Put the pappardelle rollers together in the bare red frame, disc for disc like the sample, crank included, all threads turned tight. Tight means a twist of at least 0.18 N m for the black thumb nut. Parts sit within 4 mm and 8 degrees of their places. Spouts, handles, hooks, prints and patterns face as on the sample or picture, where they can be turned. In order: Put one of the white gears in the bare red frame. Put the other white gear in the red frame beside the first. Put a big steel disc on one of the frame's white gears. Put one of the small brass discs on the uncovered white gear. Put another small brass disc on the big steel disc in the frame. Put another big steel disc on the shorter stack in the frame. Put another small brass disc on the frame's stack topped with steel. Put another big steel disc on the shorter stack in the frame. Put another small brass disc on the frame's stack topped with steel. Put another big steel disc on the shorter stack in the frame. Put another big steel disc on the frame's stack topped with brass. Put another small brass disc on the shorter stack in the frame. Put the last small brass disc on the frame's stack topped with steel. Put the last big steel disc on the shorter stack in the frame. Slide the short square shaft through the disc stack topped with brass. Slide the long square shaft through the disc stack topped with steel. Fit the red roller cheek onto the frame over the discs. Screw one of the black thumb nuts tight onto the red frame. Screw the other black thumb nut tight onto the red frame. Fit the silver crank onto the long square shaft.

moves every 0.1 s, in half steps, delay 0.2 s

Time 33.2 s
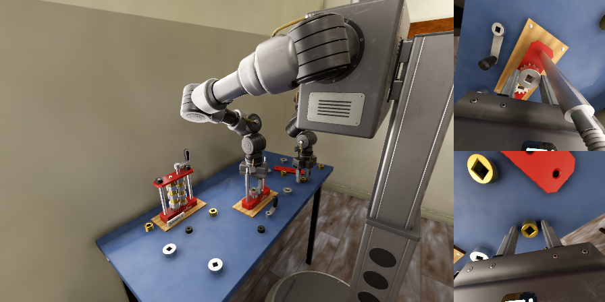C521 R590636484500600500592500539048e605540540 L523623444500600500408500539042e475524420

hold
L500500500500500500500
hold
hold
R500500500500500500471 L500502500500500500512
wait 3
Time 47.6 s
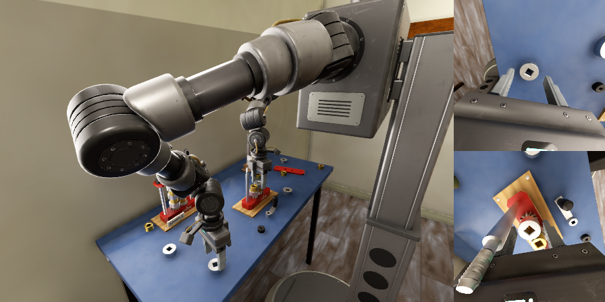C521 R529619451500600500551500414054e546522502 L485628364500600500442500581061e460517322

R492458509500498500500
R479442522501496499500
R469438548500492500500
R463446577500484500500e514434552
R472470600500478500500
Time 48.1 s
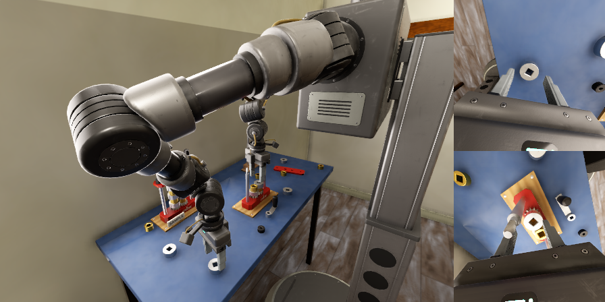C521 R527610454500600500553500415054e545516504 L485628364500600500442500581061e460517322

R493500612500472500500
R520532610500470500500
R538554605500468500500
R547568599500468500500
R548572595500470500500e560528553 L500500500
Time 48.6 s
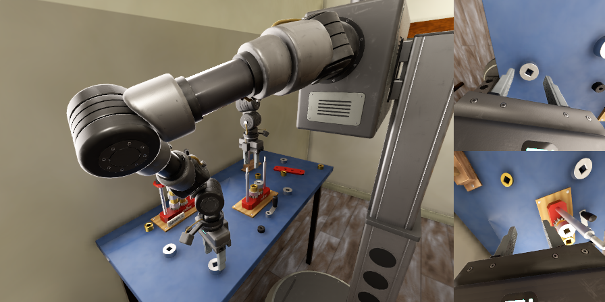C521 R525609479500600500570500428054e553507519 L485628364500600500442500581061e460517322

R542570584500474500500
R532560563500482500500
R519546538500490500500
R508530515501496501500
R502516504
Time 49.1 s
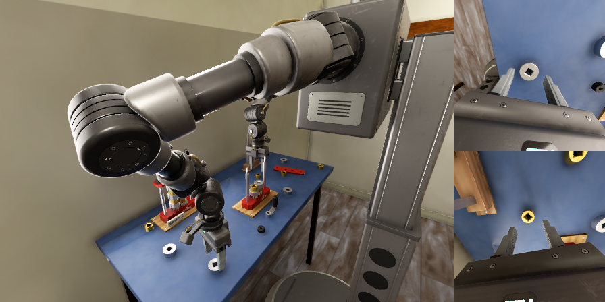C521 R535625499500600500583499445054e567515531 L485628364500600500442500581061e460518322

hold
hold
R500500500
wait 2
R500512500500502500495
R500526500500506500500
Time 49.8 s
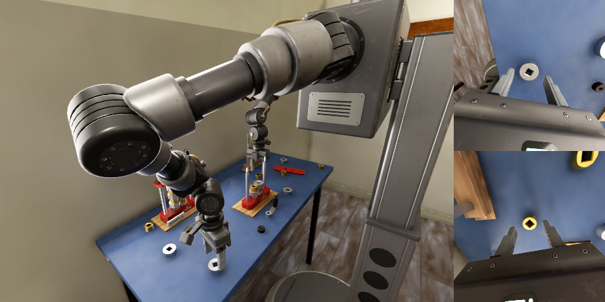C521 R535628500500600500584500445054e568518531 L485628364500600500442500581061e460518322

R500534500
R500530500e513536495
R500522500500502500500
R501514501
hold
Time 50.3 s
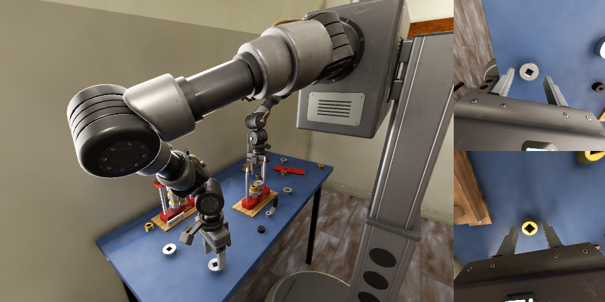C521 R535635500500600500582500443049e569523530 L485628364500600500442500581061e460518322

R501502499
hold
hold
R500500500500500500471
hold
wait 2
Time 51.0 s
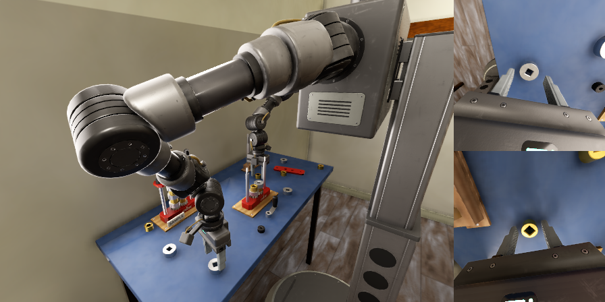C521 R535636500500600500582500443049e570525529 L485628364500600500442500581061e460518322

hold
hold
R500492500
R500478500
R495456487500504500500
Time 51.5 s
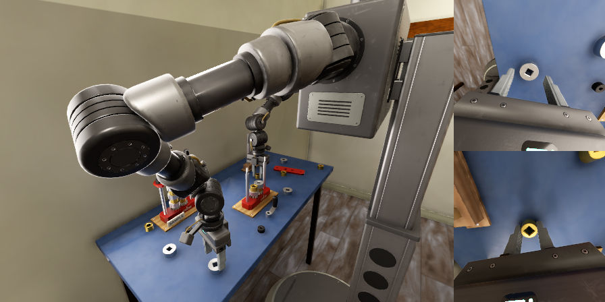C521 R535636500500600500582500443030e570525529 L485628364500600500442500581061e460518322

R485434466500510500500
R474418443500516500500
R467414427500522500500
R464414416499524499500e444458461
R463416411499526499500e441454455
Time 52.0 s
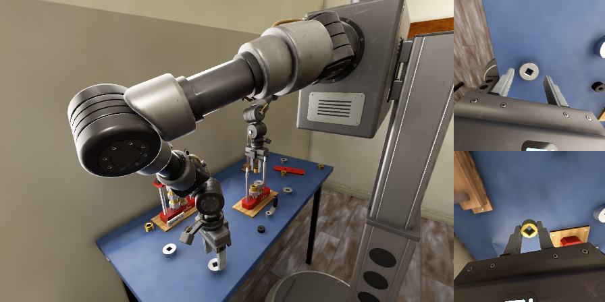C521 R532622492500600500577500436030e567519530 L485628364500600500442500581061e460518322

R468426406500526500500
R476442400500528500500
R493462397500526500500e441470431
R514480398500522500500e447482428
R527496410500516500500e461500439
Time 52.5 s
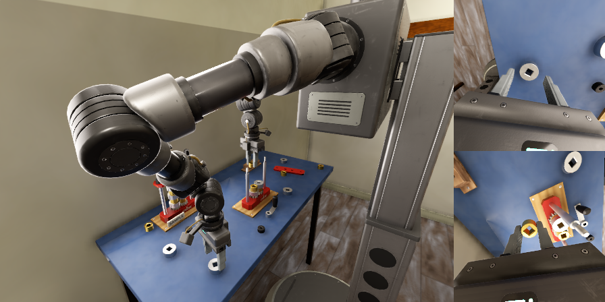C521 R524604469500600500560500420030e553510518 L485628364500600500442500581061e460518322

R531512433499510499500e480522460
R524518460e489520473
R514520485
R504514496
hold
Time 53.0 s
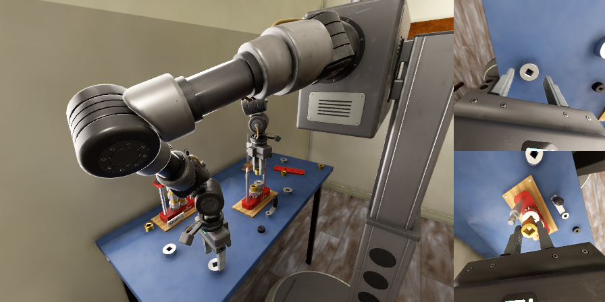C521 R529605452500600500552500415030e545510505 L485628364500600500442500581061e460517322

hold
hold
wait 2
R501512501500502500500 L500514500
R500526500 L501526499
R499534499 L501534499
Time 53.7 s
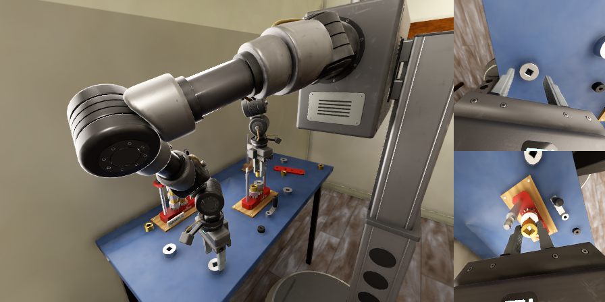C521 R530606451500600500552500415030e544512504 L485628364500600500442500581061e460517322

R497530497 L501530501
R499522499 L500522500500498500500
R501514499 L500514500
R500508500
R500504500
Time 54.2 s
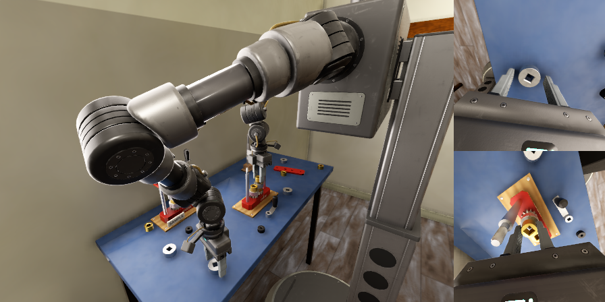C521 R529613451500600500552500414030e545517503 L485635364500600500441500581061e460522324

hold
hold
R500500500500500500519 L500500500500500500470
hold
hold
hold
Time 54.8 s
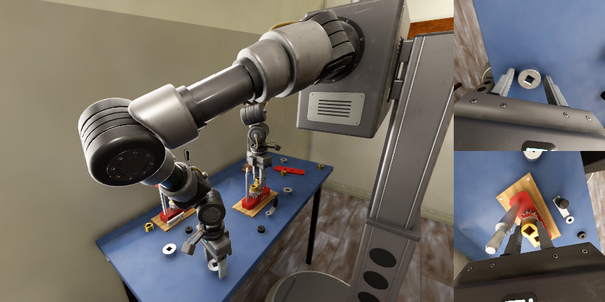C521 R529614451500600500551500414030e545518503 L485636364500600500441500581061e460522324

hold
hold
R500490500 L500492500
R500474500 L501478501
R506442505500492500500 L510462515
R513410515500478500500e492412523 L529452536500498500500
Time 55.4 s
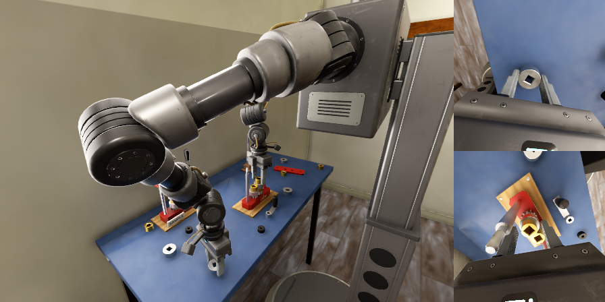C521 R529614451500600500552500414049e545518503 L485636364500600500441500581042e460522324

R526402533500462500500e498386534 L550448564500494500500
R547424555500450500500e518404550 L565450583500492500500e468516613
R564464575500446500500 L572452596497490500500
R576506588500452500500 L575450601497490500500
R579540597500458500500 L575450604500490500500
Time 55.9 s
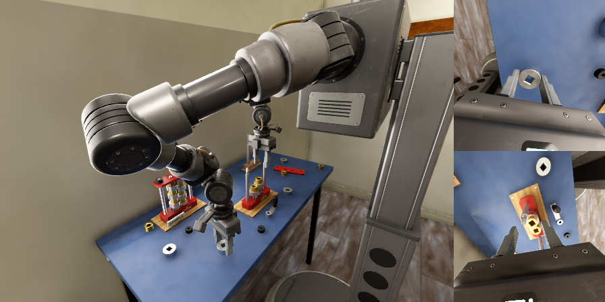C521 R534595457500600500569500428049e546499509 L493625374500600501438499579042e456522335

R578562595499462499500e589554592 L575452601500488500500
R575570595500460500500e602562588 L576454600500488500500
R572574598500456500500e608556580 L578456598500490500500e552462719
R571576600500452500500 L576460597500492500500e567448700
R571576600500452500500e624546564 L574464597497494500500
